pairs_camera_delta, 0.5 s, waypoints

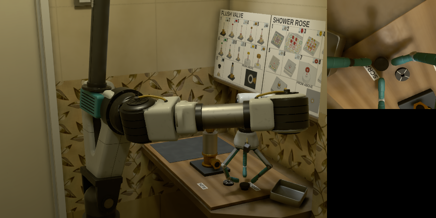R 280 266 1603, 1 96 27, -78 -16 60, 46, tips 0 -30 168, 26 15 168, -25 15 167. Camera 727, -2 -96 -27

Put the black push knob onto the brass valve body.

position x=+1 y=+22 z=+6 grip=+1 thumb thumb_x=+0 thumb_y=+0 thumb_z=+0 index index_x=+0 index_y=+0 index_z=+0 middle middle_x=+0 middle_y=+0 middle_z=+0
